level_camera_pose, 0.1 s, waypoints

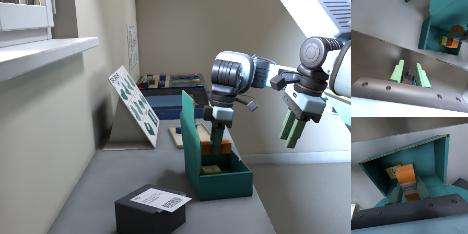R 94 356 1108, -17 98 -1, 9 1 -100, 33. L 249 283 929, -28 94 19, -9 -22 97, 30. Base. Camera 1282, -1 23 97, 100 4 0
R523589527483598499509501400033 L562571482472594519491478597030 B500500500

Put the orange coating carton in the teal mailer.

R524589524483598498514500401028 L562571482472594519491477597030
